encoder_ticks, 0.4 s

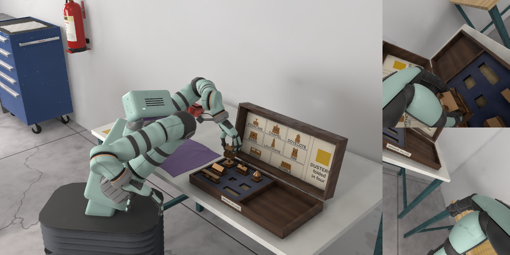R joints 152 21 64 138 6 140 -7, 258 -389 185, 0 0 -100, 100 0 0, 81, tips 13 -10 103, 18 89 104, 3 90 105. L joints 127 69 -70 118 117 -85 74, 505 61 152, 0 1 -100, -82 57 1, 29, tips 12 -17 105, 17 -59 106, 3 -59 105. Torso joints 88. Base. Camera 520 -1407 953, -10 90 -43, 99 10 -3
3782,2282,2776,3623,2114,3646,1966,81,13,-10,103,18,89,104,3,90,105,3497,2828,1247,3391,3382,1075,2889,29,12,-17,105,17,-59,106,3,-59,105,88,0,0,2048

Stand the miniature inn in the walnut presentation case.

3783,2283,2776,3624,2113,3645,1966,81,13,-10,103,18,89,104,3,90,105,3458,2677,1246,3235,3319,1115,2791,14,13,-34,101,17,-48,103,3,-53,103,88,0,0,2048
